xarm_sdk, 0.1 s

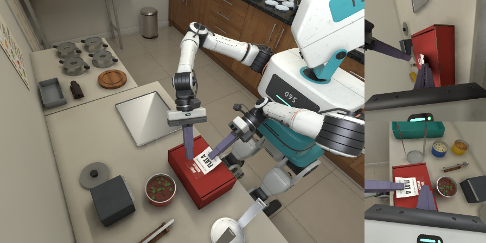R 532 -37 141, 18 58 -79, 96 -29 0, 0. L 448 -7 117, 82 4 -58, -57 -2 -82, 0. Base. Camera 787 275 778, -37 -55 -75, -87 50 6
right.set_servo_cartesian([532.5, -37.0, 141.0, 179.9, -37.6, 72.9])
right.set_gripper_position(0)
left.set_servo_cartesian([448.2, -7.2, 116.6, -125.1, 0.4, -87.3])
left.set_gripper_position(1)
base.move(0.0, 0.0, 0.0)

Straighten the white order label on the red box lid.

right.set_servo_cartesian([530.9, -10.9, 123.0, 179.8, -37.8, 73.0])
left.set_servo_cartesian([446.6, -7.1, 109.5, -125.2, 0.4, -87.3])
left.set_gripper_position(0)
base.move(-0.1, 0.0, 0.0)
